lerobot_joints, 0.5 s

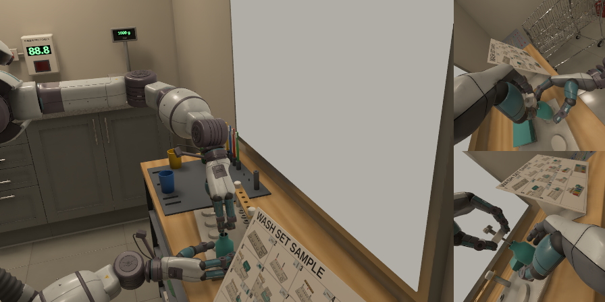R joints 22 27 -15 115 -39 -33 150, 727 -235 63, 84 53 -9, 53 -85 -1, 74, tips 21 11 153, 34 105 155, 9 106 154. L joints 117 13 -98 83 99 -45 -18, 741 -228 160, 5 0 -100, -13 99 -1, 27, tips 21 -33 153, 34 -80 154, 9 -80 155. Torso joints 436. Base. Camera 613 -1239 762, 14 92 -36, 98 -17 -5
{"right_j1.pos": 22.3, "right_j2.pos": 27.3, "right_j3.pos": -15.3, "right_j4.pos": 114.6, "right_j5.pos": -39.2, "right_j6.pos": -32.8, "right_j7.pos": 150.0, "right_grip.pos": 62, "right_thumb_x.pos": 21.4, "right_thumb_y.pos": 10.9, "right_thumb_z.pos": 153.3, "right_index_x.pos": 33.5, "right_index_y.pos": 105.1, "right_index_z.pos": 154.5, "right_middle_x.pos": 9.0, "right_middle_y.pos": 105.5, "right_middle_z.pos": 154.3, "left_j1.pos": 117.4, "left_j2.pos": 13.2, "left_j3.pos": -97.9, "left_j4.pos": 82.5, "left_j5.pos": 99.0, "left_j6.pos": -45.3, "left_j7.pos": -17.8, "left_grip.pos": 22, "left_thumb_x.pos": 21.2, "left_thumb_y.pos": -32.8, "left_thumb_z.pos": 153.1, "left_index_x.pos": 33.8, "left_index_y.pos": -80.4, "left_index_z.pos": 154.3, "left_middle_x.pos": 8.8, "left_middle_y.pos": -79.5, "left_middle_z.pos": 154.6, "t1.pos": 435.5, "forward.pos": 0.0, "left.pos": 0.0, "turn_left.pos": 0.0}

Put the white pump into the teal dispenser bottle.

{"right_j1.pos": 22.9, "right_j2.pos": 26.0, "right_j3.pos": -15.1, "right_j4.pos": 114.0, "right_j5.pos": -38.8, "right_j6.pos": -32.5, "right_j7.pos": 148.5, "right_grip.pos": 62, "right_thumb_x.pos": 21.7, "right_thumb_y.pos": 10.5, "right_thumb_z.pos": 153.6, "right_index_x.pos": 33.4, "right_index_y.pos": 104.7, "right_index_z.pos": 154.6, "right_middle_x.pos": 8.9, "right_middle_y.pos": 105.0, "right_middle_z.pos": 154.9, "left_j1.pos": 115.8, "left_j2.pos": 13.1, "left_j3.pos": -98.5, "left_j4.pos": 82.1, "left_j5.pos": 97.8, "left_j6.pos": -44.0, "left_j7.pos": -18.1, "left_grip.pos": 10, "left_thumb_x.pos": 21.3, "left_thumb_y.pos": -44.1, "left_thumb_z.pos": 150.1, "left_index_x.pos": 32.9, "left_index_y.pos": -74.5, "left_index_z.pos": 152.5, "left_middle_x.pos": 8.4, "left_middle_y.pos": -72.9, "left_middle_z.pos": 152.3, "t1.pos": 435.6, "forward.pos": 0.0, "left.pos": 0.0, "turn_left.pos": 0.0}
